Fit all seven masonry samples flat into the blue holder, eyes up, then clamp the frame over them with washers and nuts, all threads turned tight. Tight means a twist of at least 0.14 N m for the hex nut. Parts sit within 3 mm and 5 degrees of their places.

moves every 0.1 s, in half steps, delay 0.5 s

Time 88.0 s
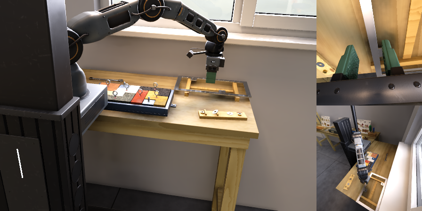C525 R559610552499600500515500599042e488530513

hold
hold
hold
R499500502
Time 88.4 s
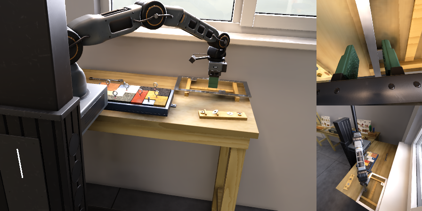C525 R560614552500600500515500599042e491536513

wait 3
R500510500
R500520500
R502534501
R502542501
R502538499
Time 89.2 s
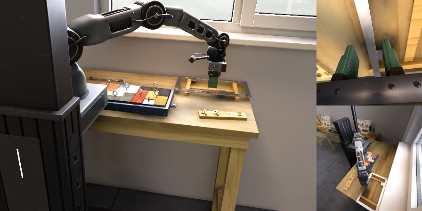C525 R560614553500600500515500599042e490536513

R500524500
R500510500
hold
hold
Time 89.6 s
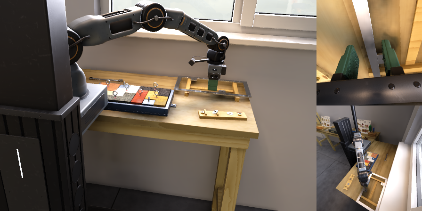C525 R560618553500600500515500599042e491539514

R500500500500500500460
R500500500500500500460
R500500500500500500460
hold
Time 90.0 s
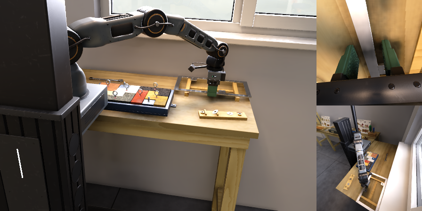C525 R560624553500600500515500599042e492543514

R500500500500500500460
hold
hold
hold
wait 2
